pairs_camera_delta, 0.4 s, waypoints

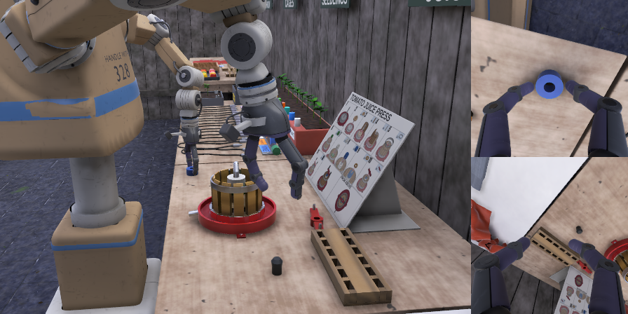R 70 48 738, 23 91 34, -66 -11 74, 56, tips 0 -37 146, 0 36 146. L -148 36 1541, 2 95 31, -34 -28 90, 45, tips 0 32 146, 0 -30 146. Base. Camera 533, -2 -95 -31

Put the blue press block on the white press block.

R: position x=+0 y=+0 z=+0 grip=+1 index index_x=+0 index_y=+0 index_z=+0 | L: position x=+0 y=+3 z=+1 rotation rx=+0.0 ry=+0.0 rz=-0.1 grip=-12 thumb thumb_x=+0 thumb_y=-7 thumb_z=+0 index index_x=+0 index_y=+6 index_z=+0 | base forward=+0 left=+0 turn_left=+0.0
